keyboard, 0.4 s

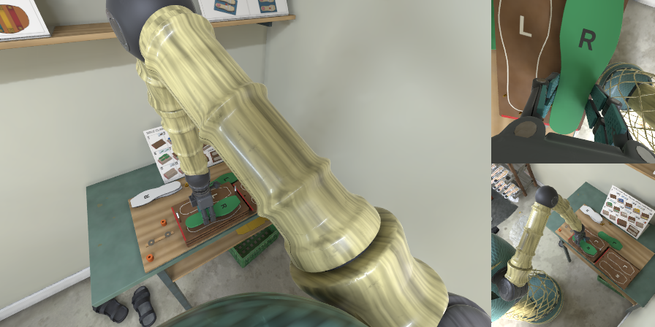R -165 733 488, 0 100 0, 49 0 -87, 57. Base. Camera 845, 0 67 74, 100 0 0

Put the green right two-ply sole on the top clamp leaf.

> f23 w1 x4
